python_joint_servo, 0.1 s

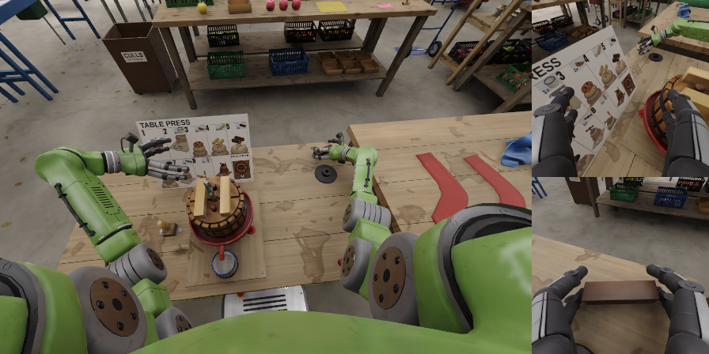R joints 29 16 31 34 68 -62 35, 701 -362 32, 75 29 -59, 36 -93 0, 83, tips 18 -54 148, 18 45 147, -18 58 147, -18 -59 147. L joints 35 -17 79 52 112 -135 68, 525 248 259, 42 -73 -53, -87 -50 0, 126, tips 18 74 147, 18 -74 147, -18 -74 147, -18 74 147. Torso joints 646. Base. Camera 103 -8 759, 53 -6 -84, -11 -99 0
right.servo_j([0.504, 0.287, 0.535, 0.596, 1.181, -1.078, 0.611])
right.gripper.move(0.083)
right.move_thumb(0.018, -0.054, 0.148)
right.move_index(0.018, 0.045, 0.147)
right.move_middle(-0.018, 0.058, 0.147)
right.move_ring(-0.018, -0.059, 0.147)
left.servo_j([0.611, -0.298, 1.379, 0.901, 1.953, -2.353, 1.190])
left.gripper.move(0.126)
left.move_thumb(0.018, 0.074, 0.147)
left.move_index(0.018, -0.074, 0.147)
left.move_middle(-0.018, -0.074, 0.147)
left.move_ring(-0.018, 0.074, 0.147)
torso.move(0.646)
base.move(0.000, 0.000, 0.000)

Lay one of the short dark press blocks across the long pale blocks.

right.servo_j([0.504, 0.261, 0.579, 0.615, 1.171, -1.111, 0.654])
right.move_thumb(0.018, -0.055, 0.148)
right.move_index(0.018, 0.044, 0.147)
right.move_middle(-0.018, 0.045, 0.148)
right.move_ring(-0.018, -0.048, 0.148)
